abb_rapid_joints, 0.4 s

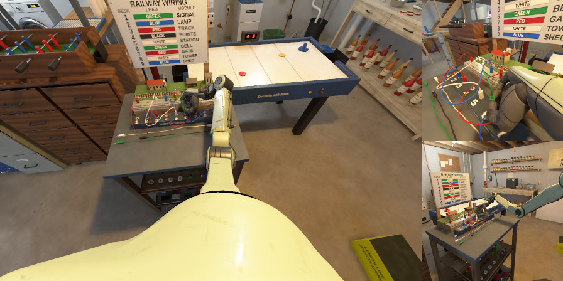R joints -8 44 68 50 -94 -15, 688 280 67, -43 43 -80, 69 72 2, 0, tips 21 42 129, 24 67 132, 8 54 76, -13 52 68. Torso joints 548. Base. Camera 101 14 668, 57 12 -81, 20 -98 0
MoveAbsJ [-7.5,43.5,68.2,49.6,-94.0,-14.5], vmax, fine, tool0;
g_MoveTo 0.0;
Set_thumb [21.5,41.8,129.3];
Set_index [24.5,67.1,131.7];
Set_middle [8.3,54.1,75.7];
Set_ring [-13.5,52.1,67.6];
Set_torso [548.1];
Set_base [0.0,0.0,0.0];

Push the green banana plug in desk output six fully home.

MoveAbsJ [-7.1,45.0,70.3,49.9,-96.7,-12.0], vmax, fine, tool0;
g_MoveTo 0.3;
Set_thumb [25.3,63.9,117.0];
Set_index [28.6,46.7,117.8];
Set_middle [8.4,53.7,75.8];
Set_ring [-13.5,52.3,67.6];
Set_base [-0.1,0.0,0.0];
